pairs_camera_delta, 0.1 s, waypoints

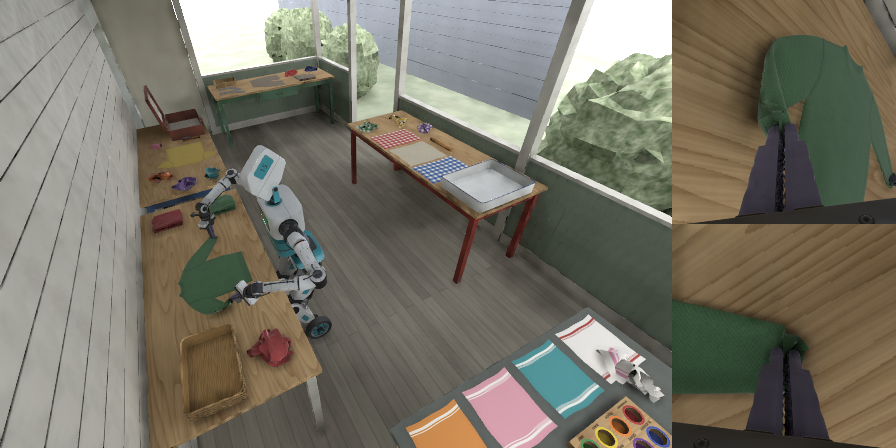R -869 91 2297, 5 77 64, 24 -63 74, 3. L -558 401 1767, -67 33 66, -57 -80 -19, 3. Base. Camera 1506, -5 -77 -64

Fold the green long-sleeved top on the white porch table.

R: position x=+0 y=+3 z=+3 rotation rx=+0.1 ry=+0.4 rz=+0.3 grip=-2 | L: position x=-1 y=+0 z=+0 rotation rx=-0.3 ry=+0.1 rz=-0.4 grip=-3 | base forward=+0 left=+0 turn_left=+0.0
